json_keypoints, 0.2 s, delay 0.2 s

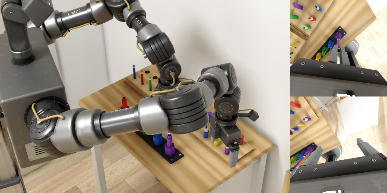R 563 -320 213, 0 0 -100, 0 -100 0, 110. L 479 -80 199, 0 0 -100, -68 -74 0, 9. Base. Camera 7 -1245 1316, 24 73 -64, 93 -35 -5
{"right": {"points": [563.5, -320.0, 332.8, 563.5, -255.0, 212.8, 563.4, -385.0, 212.8]}, "left": {"points": [479.2, -80.1, 318.7, 469.5, -90.9, 198.7, 489.2, -69.5, 198.7]}, "base": [0.0, 0.0, 0.000]}

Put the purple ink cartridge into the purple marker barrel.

{"right": {"points": [563.6, -319.8, 332.8, 563.5, -254.9, 212.8, 563.5, -384.9, 212.9]}, "left": {"points": [478.7, -79.6, 300.1, 469.5, -89.9, 180.1, 488.3, -69.6, 180.1]}, "base": [0.1, 0.0, 0.000]}
